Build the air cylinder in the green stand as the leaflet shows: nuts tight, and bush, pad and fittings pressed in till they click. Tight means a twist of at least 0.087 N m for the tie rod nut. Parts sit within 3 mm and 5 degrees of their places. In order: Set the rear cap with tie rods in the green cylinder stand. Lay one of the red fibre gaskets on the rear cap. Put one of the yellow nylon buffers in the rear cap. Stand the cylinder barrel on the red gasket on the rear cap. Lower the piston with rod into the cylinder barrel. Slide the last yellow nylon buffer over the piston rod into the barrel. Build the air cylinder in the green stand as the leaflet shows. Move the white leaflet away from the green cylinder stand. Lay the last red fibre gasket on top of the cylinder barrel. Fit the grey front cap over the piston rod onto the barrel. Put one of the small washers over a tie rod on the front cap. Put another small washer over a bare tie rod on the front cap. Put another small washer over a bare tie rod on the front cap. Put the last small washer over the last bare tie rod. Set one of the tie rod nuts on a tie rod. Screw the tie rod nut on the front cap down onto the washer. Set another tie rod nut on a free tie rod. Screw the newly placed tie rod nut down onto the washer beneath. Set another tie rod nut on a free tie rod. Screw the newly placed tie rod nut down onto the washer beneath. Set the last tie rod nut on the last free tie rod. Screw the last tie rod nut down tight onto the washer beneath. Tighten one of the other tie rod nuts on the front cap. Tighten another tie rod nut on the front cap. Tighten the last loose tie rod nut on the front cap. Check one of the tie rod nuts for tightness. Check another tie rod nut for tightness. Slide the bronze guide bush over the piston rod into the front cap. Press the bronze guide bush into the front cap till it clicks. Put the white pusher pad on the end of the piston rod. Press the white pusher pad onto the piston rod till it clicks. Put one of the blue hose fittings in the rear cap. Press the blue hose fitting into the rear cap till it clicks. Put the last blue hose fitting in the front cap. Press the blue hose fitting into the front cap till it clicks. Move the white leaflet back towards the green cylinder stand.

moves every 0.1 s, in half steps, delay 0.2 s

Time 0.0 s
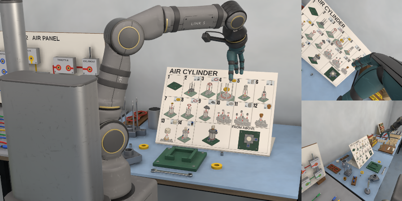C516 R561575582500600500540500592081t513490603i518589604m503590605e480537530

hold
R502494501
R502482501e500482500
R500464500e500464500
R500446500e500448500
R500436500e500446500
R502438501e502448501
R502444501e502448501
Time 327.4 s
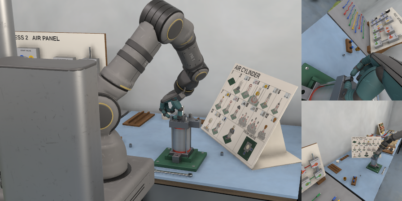C516 R513615600511598514423500564007t515525591i515554592m505536562e506528519

hold
hold
hold
R499500502499498502500i500498500
R499502502499494502500t500504500i501494500
hold
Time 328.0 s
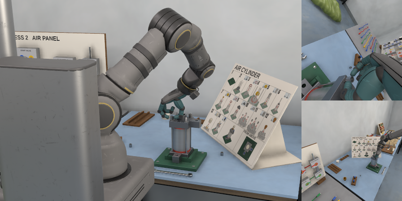C516 R512616600506598516405500531007t515525591i515554592m505536562e509533523

R500500500500494500500i501494500
Rt499498499i500494499
R499500502500500500500t500503497i501495497
R502500501500512500500t501514491i503487490m500500498
R504500500500528500500t503524485i505481483m500500497
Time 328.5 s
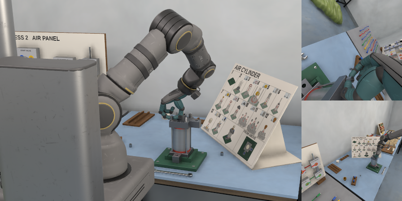C516 R512616600504599516404500527003t515527591i515548593m505536562e510534524

R505500498500560500500t503525483i505479481
R505500498500594500500t503524485i505479483m500500497
R505498498500622500500t503525483i506477480m500500497
R504494500500634500500
R504488502498628499500i506476479m500500497
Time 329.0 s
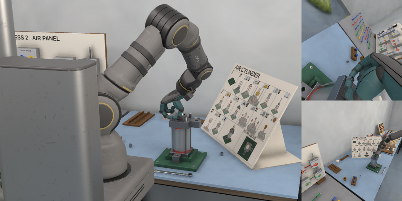C516 R513616600509599515416500554001t516528590i516547592m505536559e506529520

R504482506498618499500
R505478509498600499500
R501480507501576498500t502524481i507477477m500500498
R498482504503554499500
R497486501503540499500
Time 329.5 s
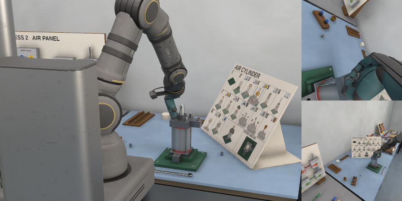C516 R514615600517599500491501600000t517529591i515547593m505536555e488517519

R498490499500536500500m500501499
R497490501500536500500
R497490501500536500500
R497498497501538498500
R497510492501542498500
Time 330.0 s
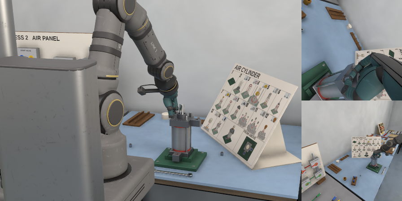C516 R514614600516599495525501597000t517529591i515547593m505537553e474515525

R497510492501534498500
hold
hold
hold
hold
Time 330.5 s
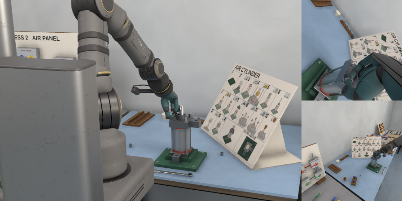C516 R513615599515599492548500588000t516529591i515547593m505537553e462517531

R500496504497498501500t502522485i506478480
R501488507497492501500t501511494i503488492
R502484510497480501500t500499500i500501500
R503482508500470500500
R504482506500462500500t500498500i500502500
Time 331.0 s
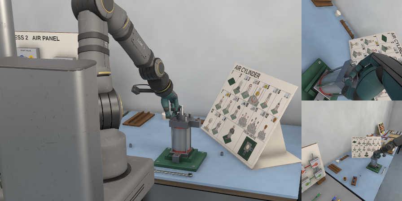C516 R513615599515599492547500588000t516529591i515547593m505537553e462517531

R505484504500460500500t500498499i500503500e559492464
R507488505500456500500t500497499i499504500e554498471
R504494502499452502500t499497499i499506499m500499504e551502476
R503502499502446501500t499499500m500500505
R502506496502440501500t499501500i500503499m500500505
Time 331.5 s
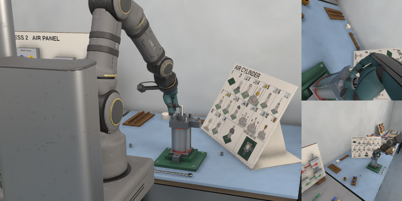C516 R514612601517598495523501597006t516525591i515550593m505537553e473515524

R502508496502438501500m500500505
R500512496500420500500i500500499m500500504e551518502
R496520494500394500500m500500504e565530515
R494520493502374501500m500500502e578542527
R495514496502366501500
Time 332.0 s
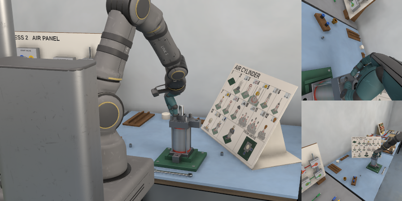C516 R514613600517599503479501598008t515525591i515554592m505537560e485517521

R497508497500380500500
R496504498500400500500
R498500499497436501500
R497498501499468502500
hold
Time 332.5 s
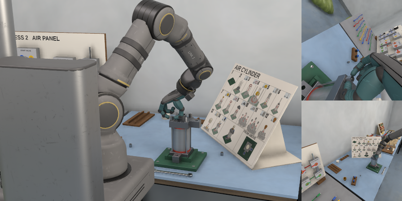C516 R513616600508598516410500544008t515525591i515554591m505537562e499526528

R498500499500498500500
R500500500
hold
Ri500499500
R500500500500498500500t500504499i501495500
R500500500500496500500
R500500500500494500500t500504500i501495500
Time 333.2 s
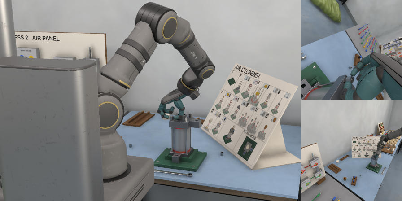C516 R512616600505598516405500530008t515525591i515554591m505537562e501529530

R500500500500494500500t499498500i500495500
Ri500495500
Rt500500499i500499499
R502500501500508500500t501512494i502490493m500500499
R504500500500520500500t502522487i504483486m500500497
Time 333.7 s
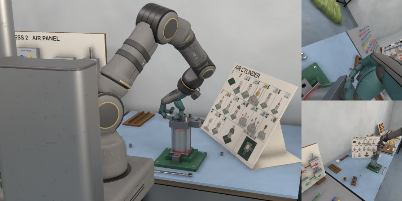C516 R512616600505598517404500527004t515526591i515548592m505537562e501529530

R505500498500550500500t503525484i505479482
R503500497500586500500t503523485i503479482m500500497
R503500497500616500500t502521488i504480485m500500497
R503498499500632500500i505479484
R504494502498632499500t502522485i505478481m500500497
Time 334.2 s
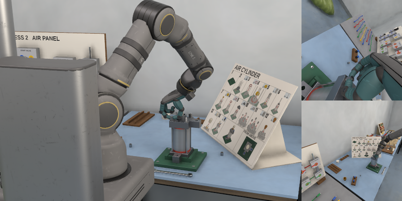C516 R513616600509598515413500550000t516529590i516547591m505537559e499526527

R505490504498624499500t503523483i506477479
R504486506498610499500m500500498
R502486505500584500500t503525482i506475478m500500498
R500486504502560501500m500500498
R498488504502542501500
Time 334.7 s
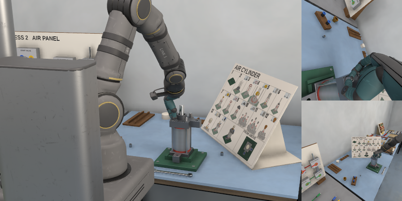C516 R514616600517599501489501599000t516529590i516547592m505537555e484517522

R499490502501538498500t503525480i507475475m500501499
R497492501501536498500
R498492499501538498500
R498500495500540500500
R499508493500540500500
